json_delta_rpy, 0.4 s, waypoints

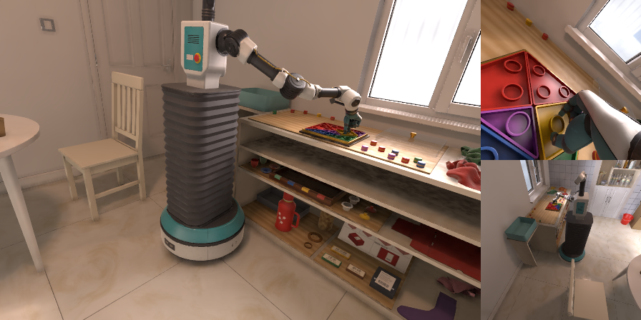R 468 -654 845, 2 0 -100, 100 -2 2, 20, tips 14 22 124, 15 70 126, 6 45 64, -10 42 57, -22 41 52. Base. Camera -976 -1030 1215, 73 56 -40, 63 -77 7

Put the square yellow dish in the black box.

{"arm": {"position": {"x": 0.2, "y": -0.8, "z": -6.4}, "grip": 0.06, "thumb": {"thumb_x": 0.2, "thumb_y": 8.8, "thumb_z": -1.7}, "index": {"index_x": 1.0, "index_y": -7.7, "index_z": -1.3}, "middle": {"middle_x": 0.0, "middle_y": 0.1, "middle_z": 0.0}, "ring": {"ring_x": -0.2, "ring_y": 0.2, "ring_z": -0.1}, "little": {"little_x": 0.7, "little_y": -0.8, "little_z": 0.5}}, "base": {"forward": -0.1, "left": 0.2, "turn_left": 0.0}}
